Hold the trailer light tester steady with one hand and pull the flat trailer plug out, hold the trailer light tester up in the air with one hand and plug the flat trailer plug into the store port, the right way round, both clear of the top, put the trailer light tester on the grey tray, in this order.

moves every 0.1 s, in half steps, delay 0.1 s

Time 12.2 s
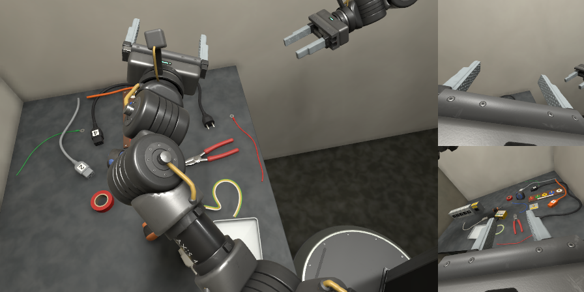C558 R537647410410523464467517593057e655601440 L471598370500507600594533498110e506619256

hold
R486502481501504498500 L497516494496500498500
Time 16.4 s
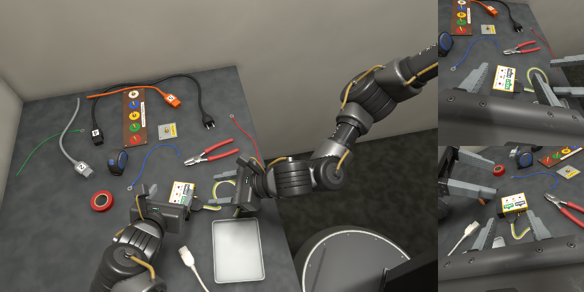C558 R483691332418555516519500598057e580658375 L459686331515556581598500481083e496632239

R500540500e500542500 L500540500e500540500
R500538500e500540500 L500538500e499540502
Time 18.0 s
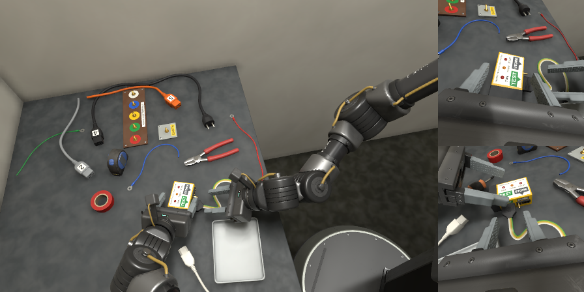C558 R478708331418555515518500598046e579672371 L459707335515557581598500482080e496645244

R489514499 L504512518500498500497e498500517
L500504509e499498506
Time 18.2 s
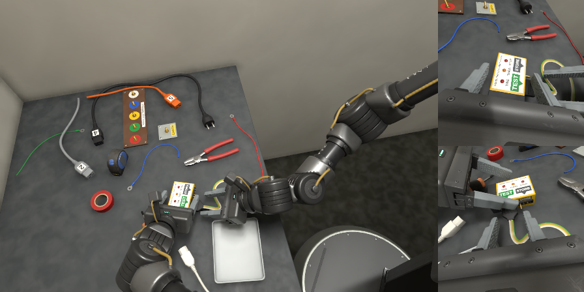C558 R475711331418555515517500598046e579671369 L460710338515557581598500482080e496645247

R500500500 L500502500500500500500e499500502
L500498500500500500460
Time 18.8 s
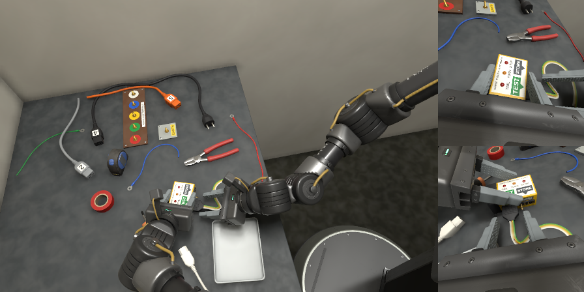C558 R475712331418555514517500599046e579671369 L460710339514557581599500483059e496645248

L500500500500500500490
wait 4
R492506502
R483510502
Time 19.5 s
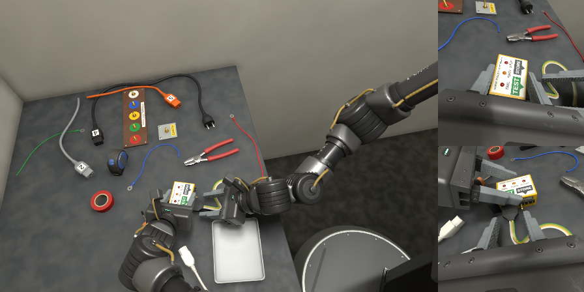C558 R475712331418555514517500599046e579671369 L460710339514557581599500483059e495645248

R480512503
R483510502
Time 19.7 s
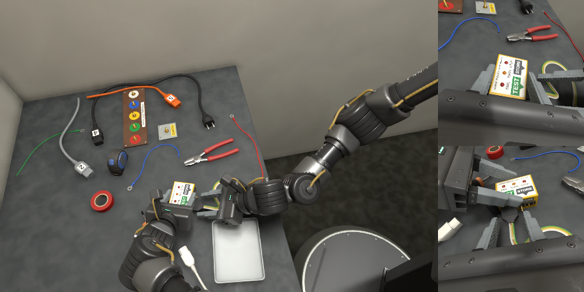C558 R473713331418555514517500599046e578671368 L460710339514557581599500483059e495645248

R492508502
R497502501
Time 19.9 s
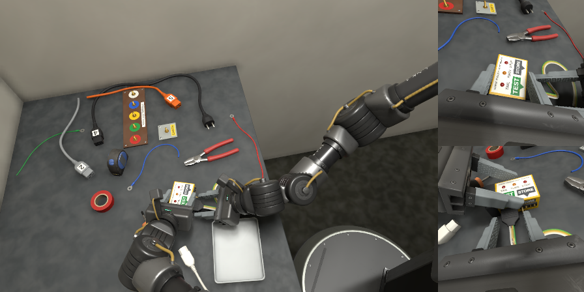C558 R471714331418555514517500599046e577671367 L460710339514557581599500483059e495645248

hold
R500500500498500499460
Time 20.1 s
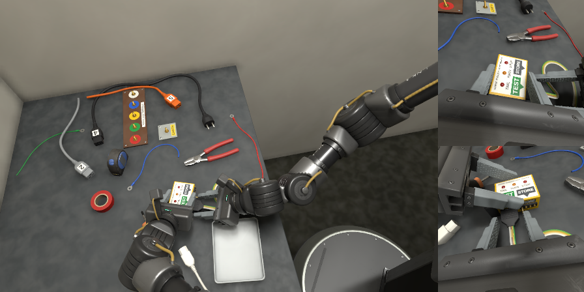C558 R471714331418555514517500599046e577670367 L460710339514557581599500483059e495645248

R500500500498500499460
R502500501500500500460
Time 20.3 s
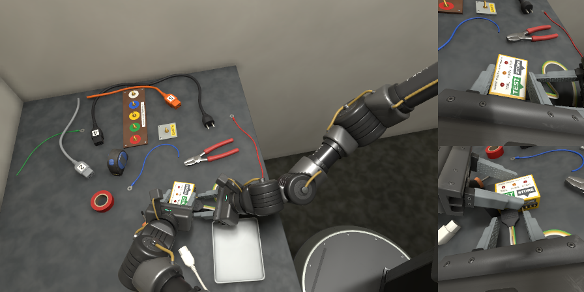C558 R471714331418555514517500599046e577670367 L460710339514557581599500483059e495645248

R502500501500500500460
R500500500500500500467
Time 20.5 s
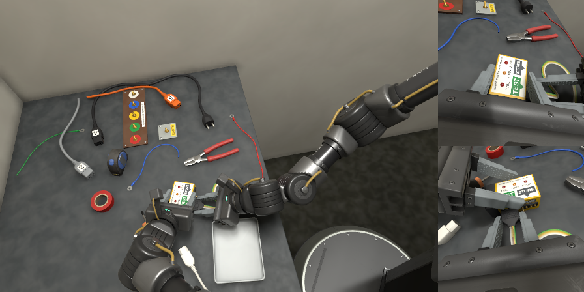C558 R471714331418555514517500599032e577671367 L460710340514557581599500483059e496645248

hold
hold
hold
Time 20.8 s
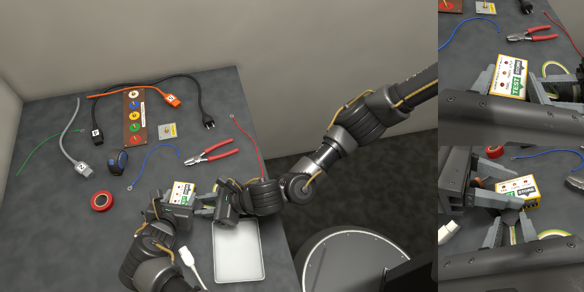C558 R471714331418555514517500599032e577670367 L460710339514557581599500483059e496645248

R503500499
R504500500 L498500499
R509500500 L494500499501500503500
R513500498
R517500498 L489500499
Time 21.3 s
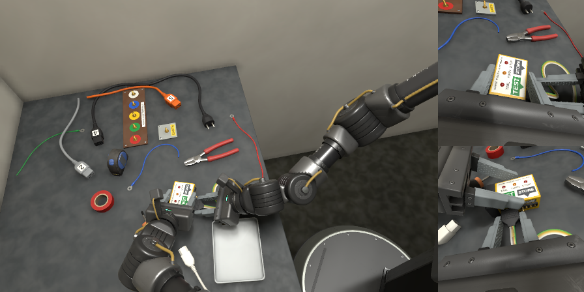C558 R471714331418555514517500599032e577671367 L460710340515557581598499483059e496645248

R523500496
R528500495501500498500 L488500498500498504500
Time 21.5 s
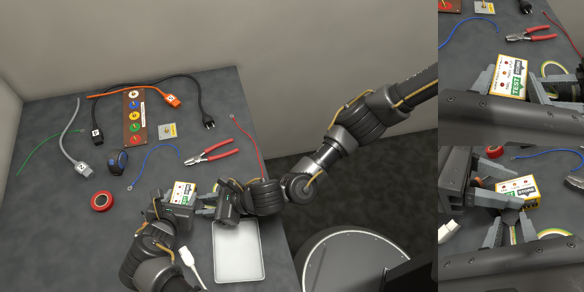C558 R472714331418555514517501599032e577671367 L460710340515557581598499482059e495645248

R531500494
R525500496 L500500500500500500500
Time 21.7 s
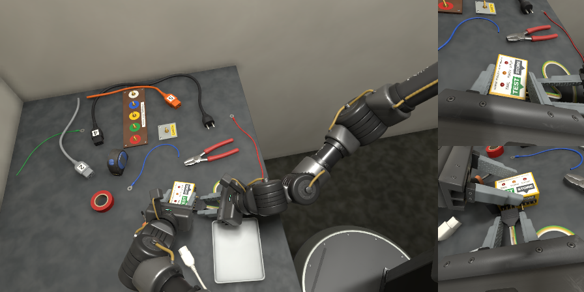C558 R474714331418555514517500599032e579672368 L459710339514557581599500483059e495645248

R520498497 L506500501
R517492498 L506492501
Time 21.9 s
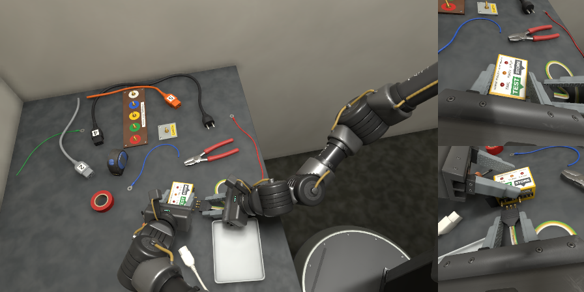C558 R477714330418556514517500599032e580672369 L459710339514557581599500483059e495645248

R513482501 L504482500
R508460511 L502460501
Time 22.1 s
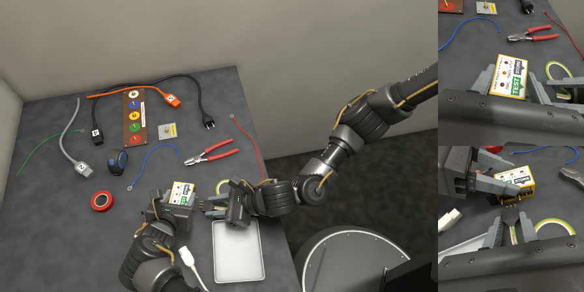C558 R479714330418556514517500599032e581673370 L460710339514557581599500483059e496645247

R505442523 L502442501
R504430534 L500428500
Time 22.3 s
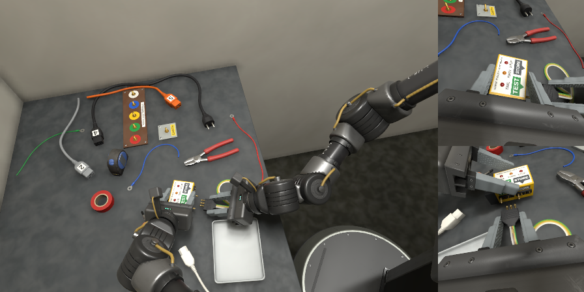C558 R480710331418556514517500599032e581672372 L460707339514557581599500483059e495645245

R506430535 L502426501
R504444530 L502442501
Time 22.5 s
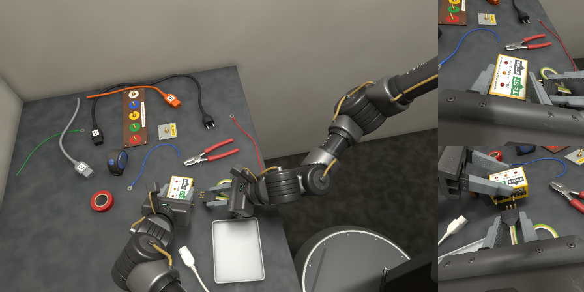C558 R480703334418556514517500599032e580671377 L460699339514557581599500483059e494643242

R503464520e488482534 L500462500
R500480512 L498480499
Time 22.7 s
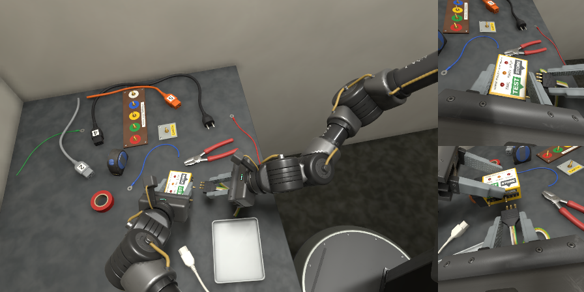C558 R481697338418556514517500599032e579669382 L460693340514557581599500483059e493641240

hold
hold
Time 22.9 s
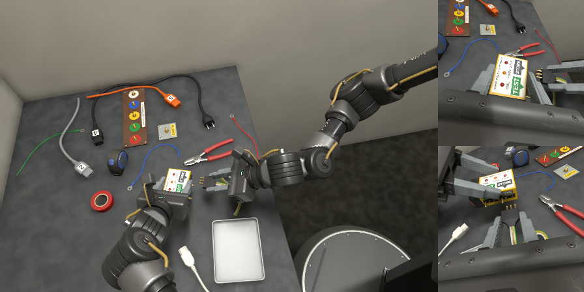C558 R481694339418555514517500599032e578668385 L460690339514557581599500483059e492640239

hold
hold
R488502500499500502500
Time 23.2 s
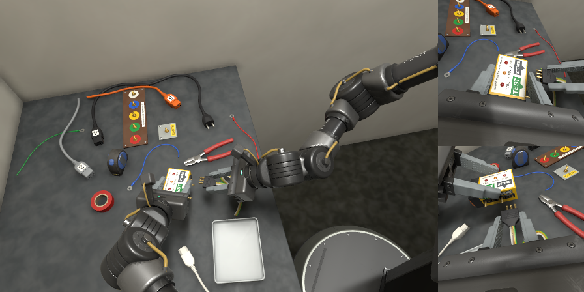C558 R481694339418556514517500599032e578668385 L460690339514557581599500483059e492640239

R478502502
R478500502499500502500
